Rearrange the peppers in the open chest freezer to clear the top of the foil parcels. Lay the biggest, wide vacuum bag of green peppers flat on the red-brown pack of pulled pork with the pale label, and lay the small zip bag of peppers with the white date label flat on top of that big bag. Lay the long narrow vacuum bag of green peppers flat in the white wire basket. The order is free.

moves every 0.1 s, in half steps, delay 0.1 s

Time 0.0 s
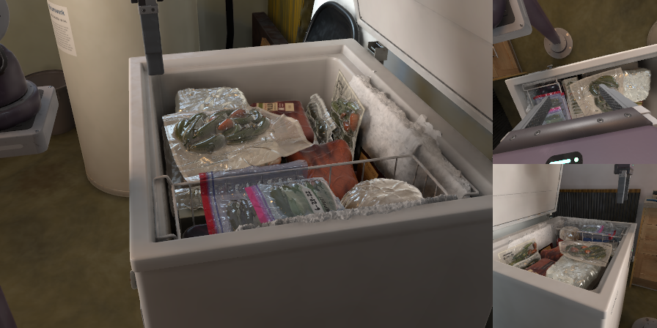C532 R459575449500600500482500598110e425461427

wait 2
Re512498485
Re520498476
Re523498472
Re519498474
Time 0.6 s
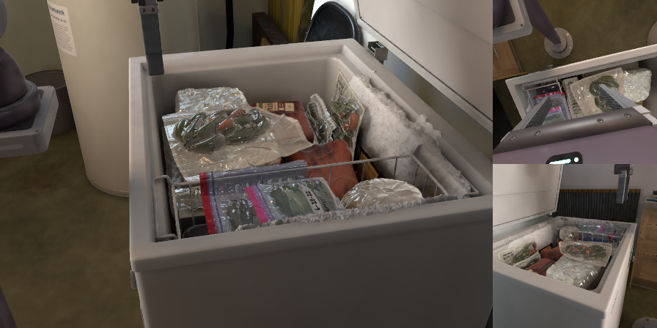C532 R459575449500600500482500598110e428460423

Re520500476
Re522500475
Re524502474
Re525502473
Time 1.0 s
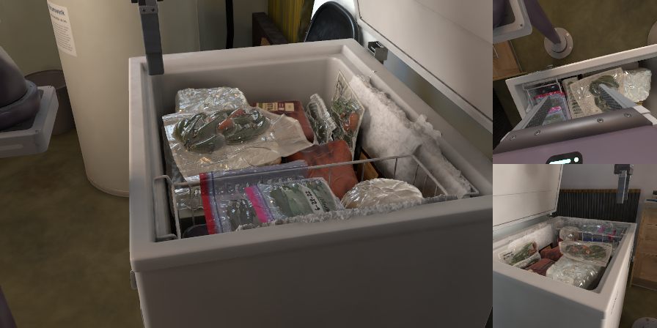C532 R459575448500600500482500598110e432461418

Re527504472
Re529506471
Re534508467
Re539510464
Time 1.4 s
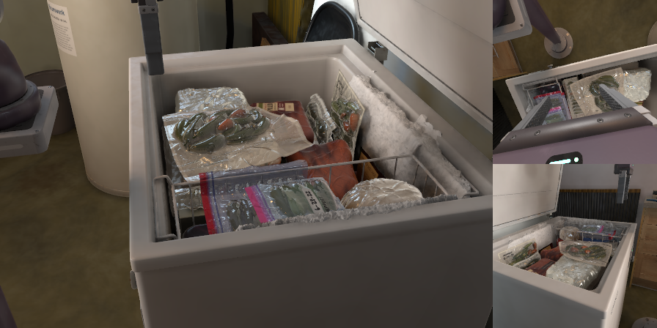C532 R459575448500600500482500598110e438462412

Re543514462
Re549518458
Re556526454
Re564534451
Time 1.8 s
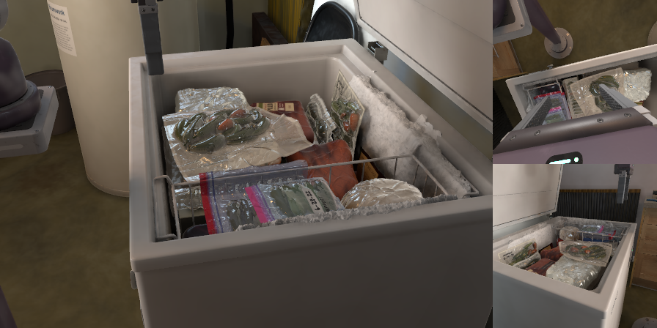C532 R459575448500600500482500598110e447465404

R503506505502500499500e557534467
R508514514501500494500e538524498
R518528529501502490500
R527542544501502486500
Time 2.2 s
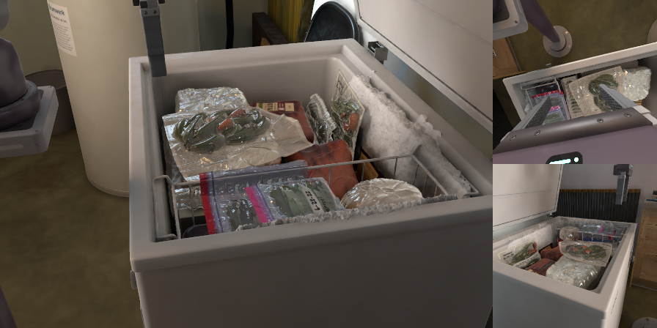C532 R461577451504600500482501598110e456470403

R536554558502502480500
R540564569503502475500e542542592
R543568574505504474500e552558592
R545572578504504472500e555574593
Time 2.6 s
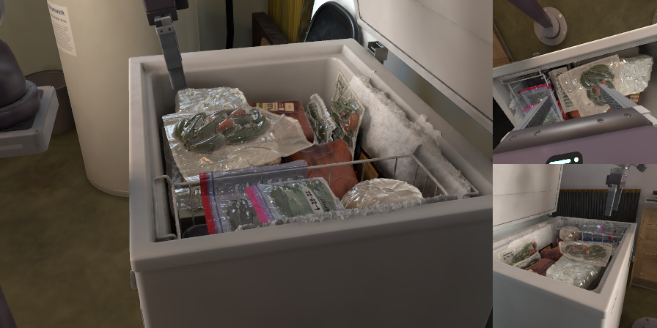C532 R469590464518598500484502599110e465478420

R546570575504504472500
R547572577504502472500e547594588
R548574574505502474500e540602584
R544578572505502474500e529604581
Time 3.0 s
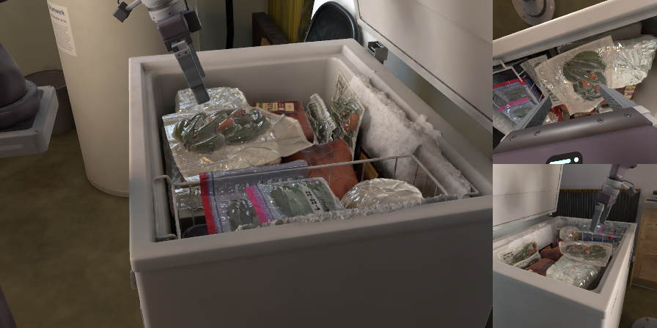C532 R478604478535594501487504599110e474496438

R539578563504502476500
R530572549502502480500
R523564533503502486500
R513548518502500492500
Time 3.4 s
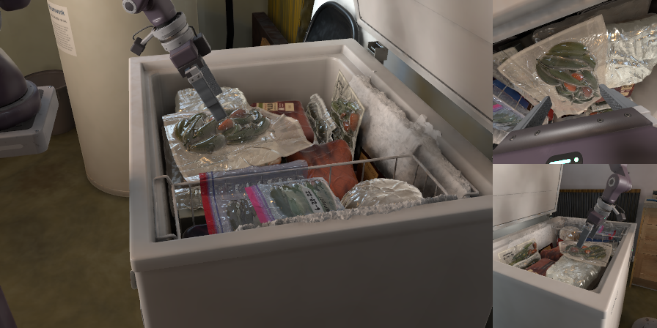C532 R484619489547588501490504599110e476514451

R507530507
hold
hold
hold
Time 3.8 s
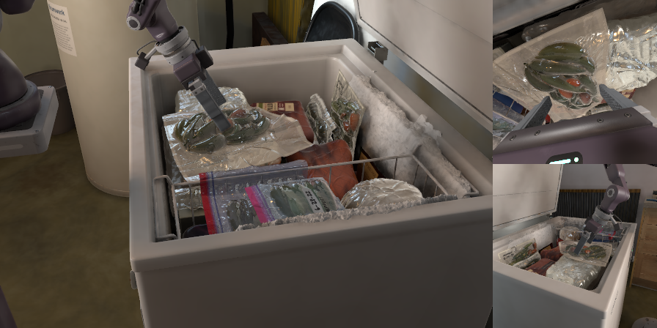C532 R485622490548587502489504599110e476518452

R504506500507500500500
R504516500513502502500
R503536498513502502500
R502550499508502502500
R500550500
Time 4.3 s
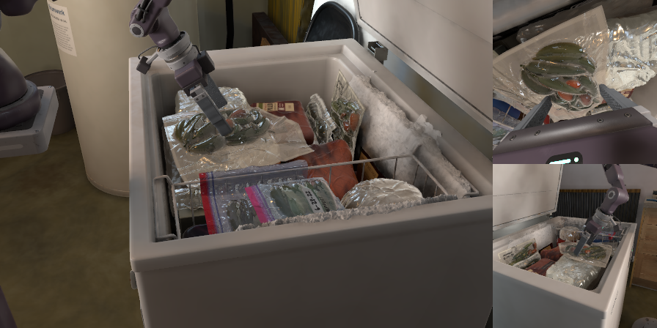C532 R486626489548587507490497599110e480523450

R500546500503500501500
R499538498
R500500500500500500500
hold
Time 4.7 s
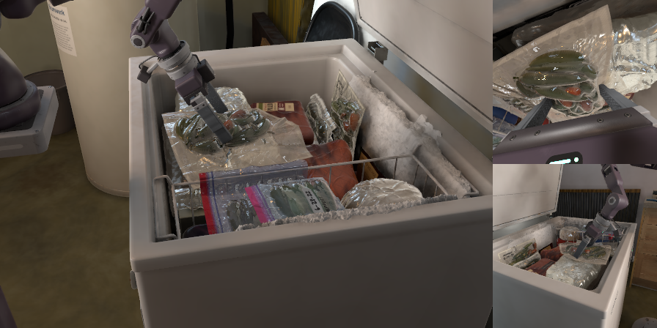C532 R485629490549587508490497599109e480525451

hold
hold
hold
R502504499
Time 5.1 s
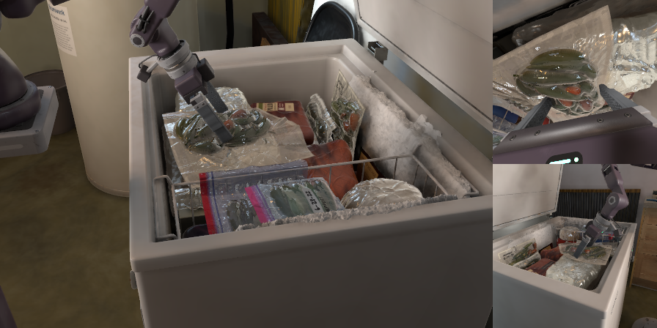C532 R485628490549587507490497599110e479524451

R502502499
R500500500
R500500500
R500500500501500502497
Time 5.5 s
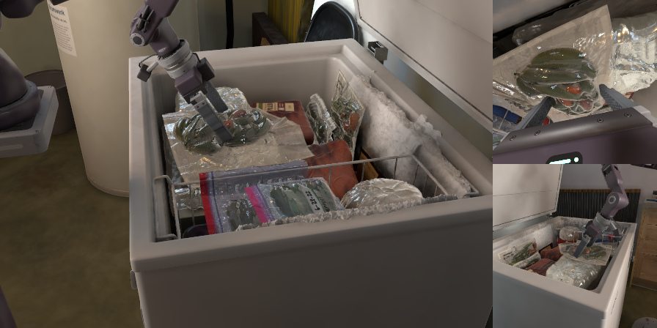C532 R485628490549587507490497599110e479524451

R500502500501500502496
R500502500500500500508
hold
hold
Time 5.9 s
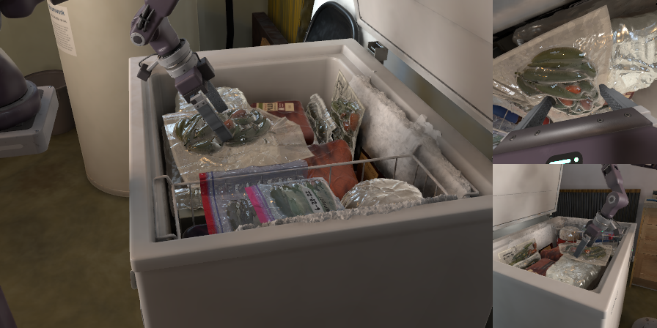C532 R485628490549587507490497599107e479523451

hold
hold
hold
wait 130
R502508499501500502500
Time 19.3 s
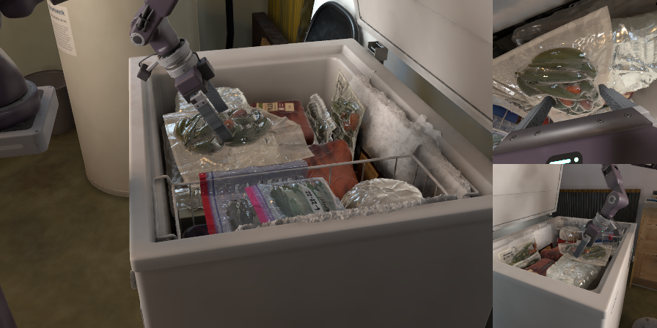C532 R485628490549587508490497599109e479524451

R502514496502500503500
R504520495
R502522496
R502520496501500502503
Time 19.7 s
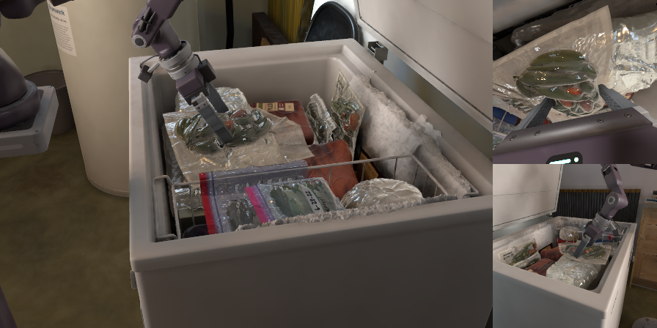C532 R486629490548587508490496599107e480525450

hold
hold
hold
hold
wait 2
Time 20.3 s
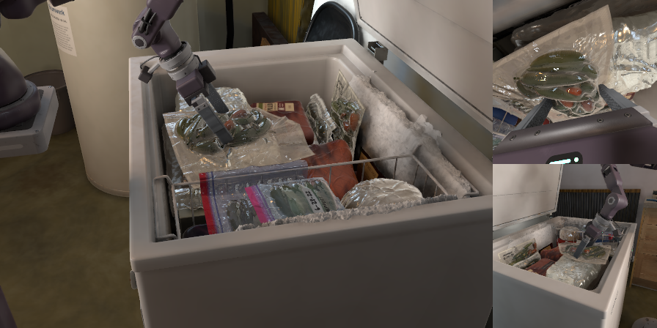C532 R486629489548587508491496599108e480525450

R502516499501500502460
R502514499501500502490
R502514499501498502490
R501514497501498502490
hold
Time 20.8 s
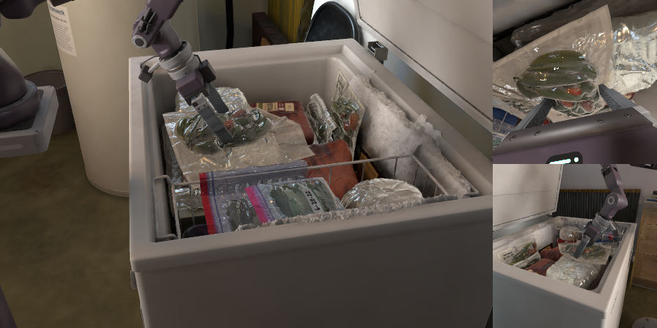C532 R486629489548587508491496600101e480525450

R500514500501500502490
R501514502501500502490
R503514501501500502490
hold
R500514500501500502490
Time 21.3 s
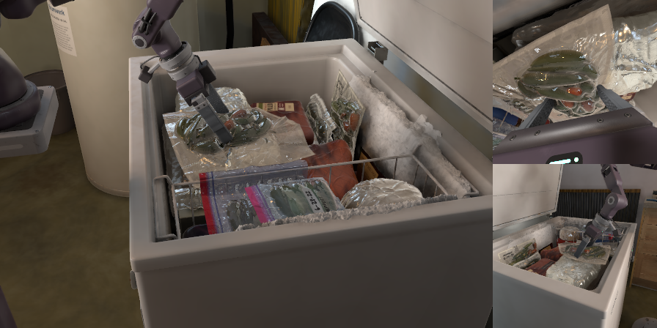C532 R486629489548587508491496600096e480525450

R501512502501498502490
R499512503503498501490
R499512503503500501490
R499512503501500502490
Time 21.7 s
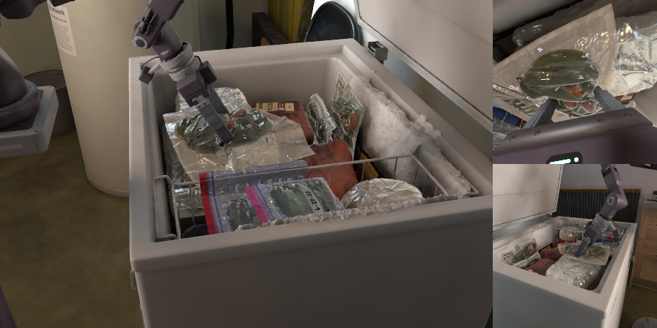C532 R486629489548587508491496599084e480525450

R499510503501500502490
R499510503501500502490
R499512503502500503490
R499512503502500503490
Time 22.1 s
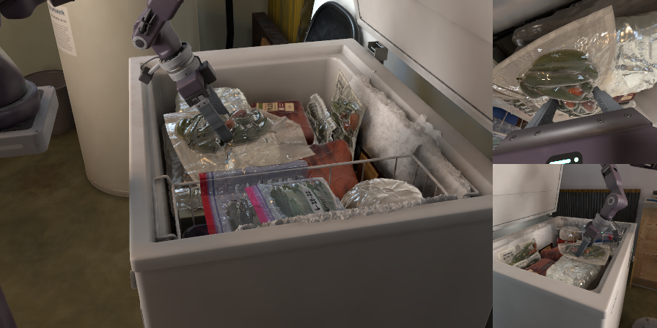C532 R486629489548587507491497600078e480525450

R499510503503500501490
R499508503503500501490
R499498503503500501490
R502482503502500503490
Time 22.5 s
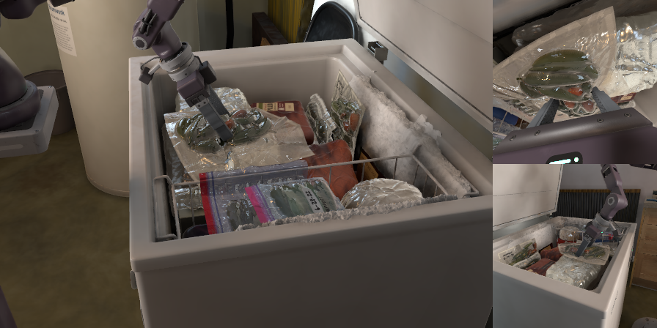C532 R486629489548587508490496599074e480524449

R503460505501500502490
R506438501501500502490
R511420503502500499490
R514414503502500499490
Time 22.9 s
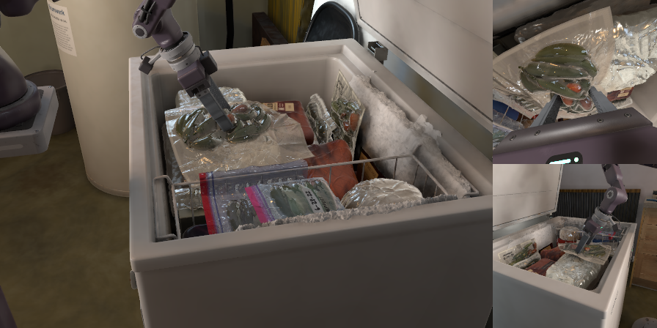C532 R487621489547588508490496599066e479515446

R514428503500502500490
R510450501500502500490
R506474501499500498490
R503490501499500498490
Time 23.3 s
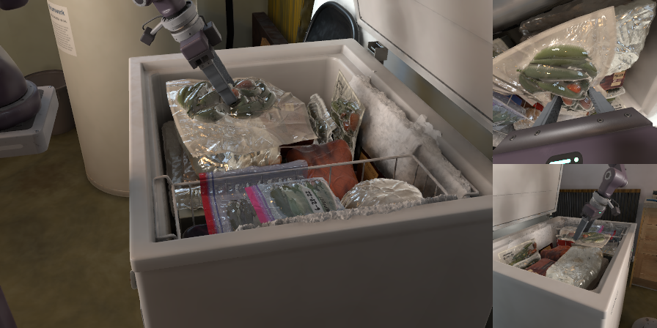C532 R489608490547588509491495599062e477505443

R500498500499500498490
R500498500500500500490
hold
hold
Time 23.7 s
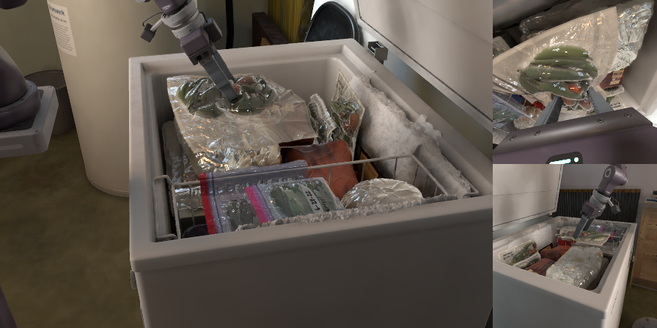C532 R489608490547588509491495599059e477505443

hold
hold
R504500502499494498500
R510500508499488498500
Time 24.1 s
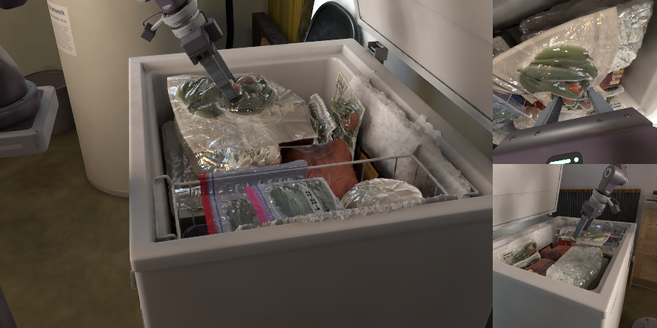C532 R489608490547588509490495599059e477505443

R517500516498480497500
R520502521498472497500
R524502528497464495500
R528504530498460497500
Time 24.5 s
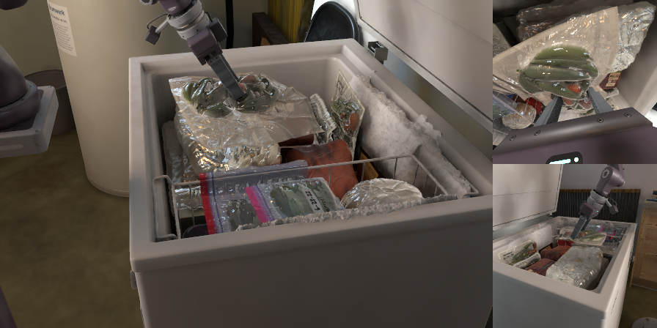C532 R493609493547587515475496597059e479506441

R529504532499460494500
R530504531499460494500
R527502533499460494500
R528502530498458497490
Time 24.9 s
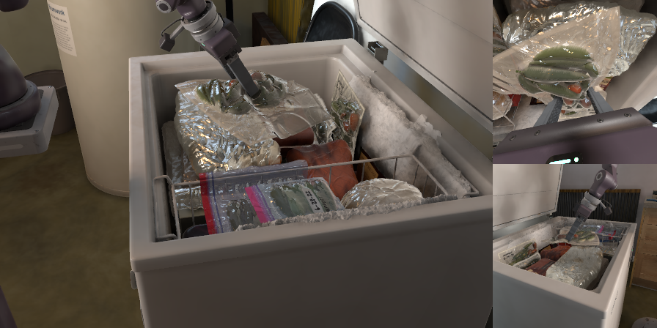C532 R499610500544586526450499586059e481509438

R528502530498458497500
R528502530499460494500
R528502530499460494490
R526502531499460494490
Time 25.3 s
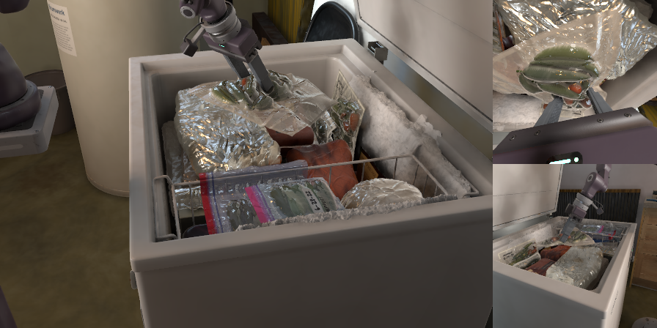C532 R504611506537585537427502569057e483511435

R528504530497460495490
R528504530498460497500
R527502528500460496500
R527502528499460494500
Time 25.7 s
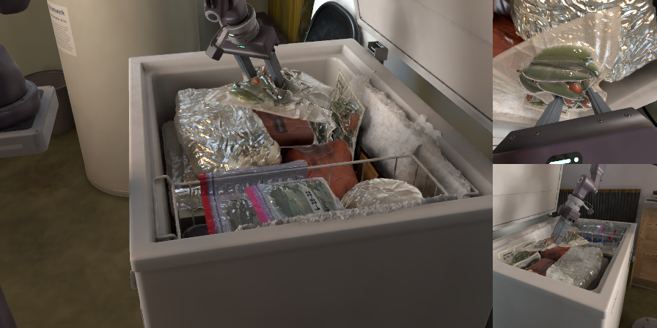C532 R509612511529585543413505549055e483512436

R527502528499460494500
R527502528499460494500
R527504528499460494500
R526510531499460494500e488534542
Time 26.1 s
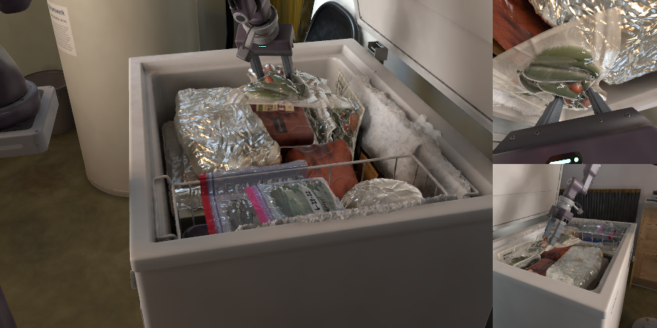C532 R514613517518585549403508523055e481514442

R526530531499462494500e499564536
R524556528498466497500e506594529
R519578523500476496500
R513588518501486497500
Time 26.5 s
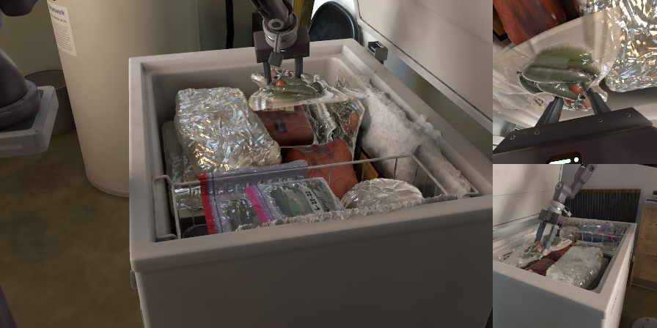C532 R519621523506586551401510494055e480531452

R507578512
R504558510502498499500
R501542506
R502532503
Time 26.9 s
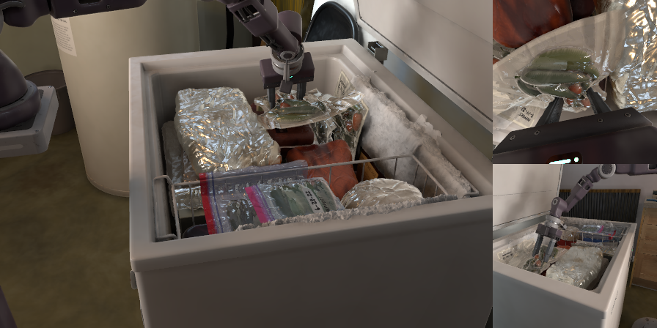C532 R521636525504586551401511490055e479546454

R501520502
hold
R499504503500500500490
hold
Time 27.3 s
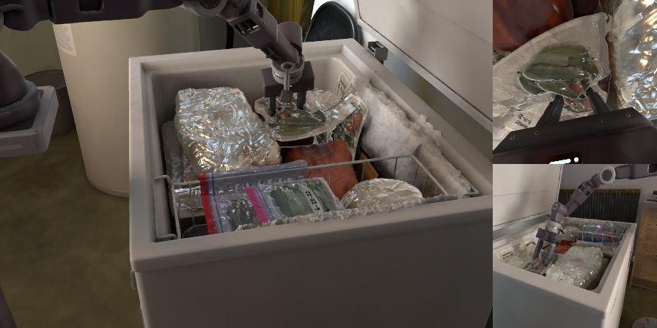C532 R521639525505585552401512490054e479548454

hold
R498504501
hold
R498504501500500500490
R498504501500500500490
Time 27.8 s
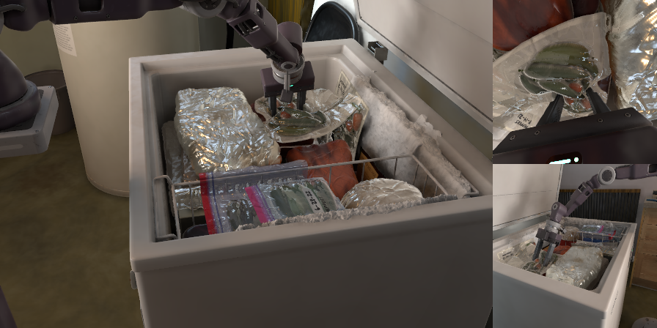C532 R521639525505585552401512490052e479549454

R498504501500500500490
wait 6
R497506502500500500540
R498506501500500500540
R497504499500500500540
R497504499500500500540
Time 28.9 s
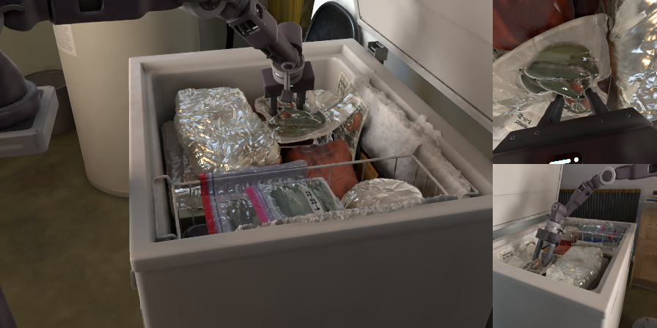C532 R521639525505585552401512489061e479549454

R497504499500500500527
hold
hold
hold
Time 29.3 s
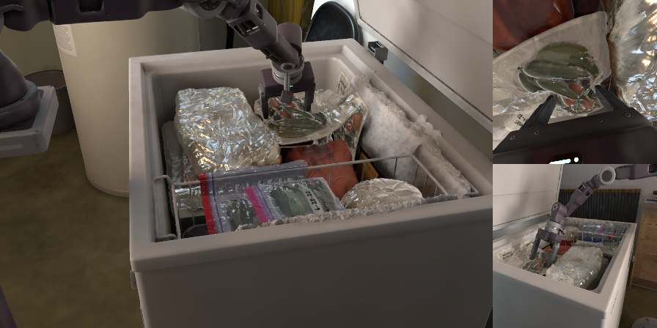C532 R521639525505585552401512489098e479549454

R498502501
R497490499
R497476495
R500450488
R500430484
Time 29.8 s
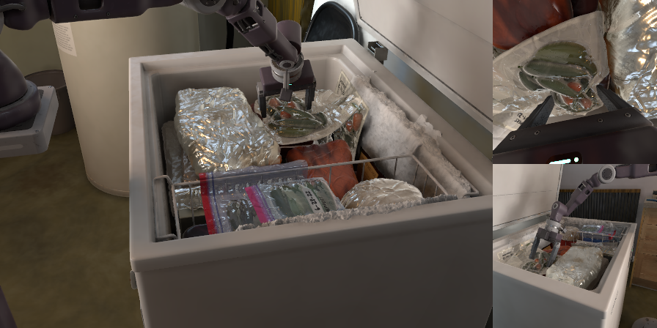C532 R521636525505585552401512489098e480543453

R500408477e510402475
R497398469e506394468
R499400449497500502500e503394458
R497412429495498503500
